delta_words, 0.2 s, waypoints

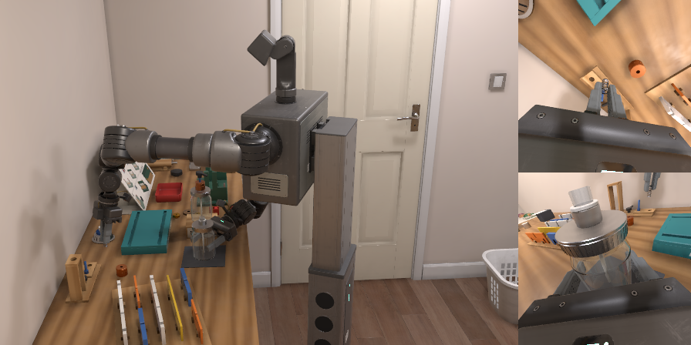R -211 959 1773, -68 24 -69, -71 0 70, 79. L -529 906 1712, -16 98 -14, 69 1 -73, 12. Base. Camera 1016, 0 37 93, 100 1 0

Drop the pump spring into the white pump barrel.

R right 0 tipaway 0 close 8 L right 50 up 26 away 11 ccw 2 tipright 1 close 2 B500500500
